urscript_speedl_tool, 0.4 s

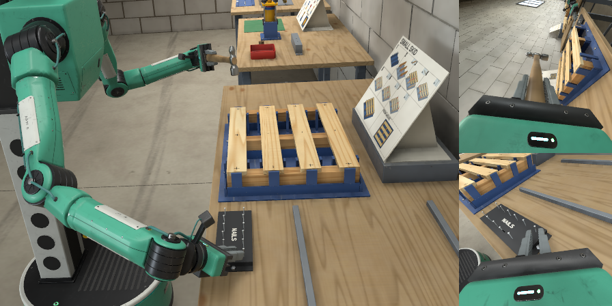R -30 705 899, 64 47 61, 69 0 -72, 14. L -94 526 1905, 39 -21 -90, 7 98 -20, 32. Base. Camera 749, -3 45 89, 100 6 0

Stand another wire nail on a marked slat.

speedl(in_tool([0.003, -0.001, 0.042, 0.00, 0.00, 0.00]), a=5) # right
rq_move(223) # right
speedl(in_tool([0.000, 0.000, -0.001, 0.01, 0.00, 0.01]), a=5) # left
rq_move(204) # left
set_base([0.000, 0.000, 0.000])
